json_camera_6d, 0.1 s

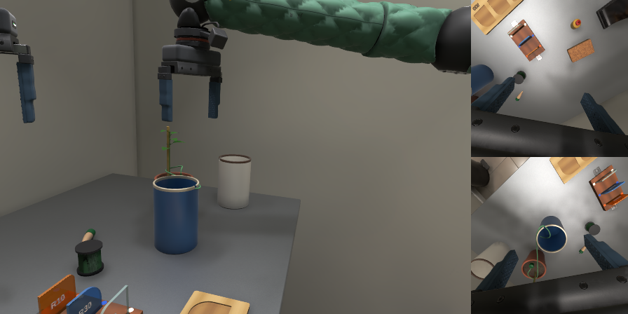R -86 -86 581, -5 97 23, -63 15 -76, 110. L -324 -54 358, -5 97 23, -90 6 -44, 110. Camera 357, 5 -97 -23
{"right": {"position": [-0.086, -0.086, 0.581], "rotation": [0.771, 0.187, -0.609, -0.635, 0.149, -0.758], "gripper": 0.110}, "left": {"position": [-0.324, -0.054, 0.358], "rotation": [0.438, 0.222, -0.871, -0.898, 0.060, -0.436], "gripper": 0.110}}

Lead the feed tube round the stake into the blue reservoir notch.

{"right": {"position": [-0.079, -0.091, 0.573], "rotation": [0.771, 0.182, -0.611, -0.635, 0.148, -0.758], "gripper": 0.110}, "left": {"position": [-0.324, -0.053, 0.358], "rotation": [0.438, 0.223, -0.871, -0.898, 0.059, -0.436], "gripper": 0.110}}
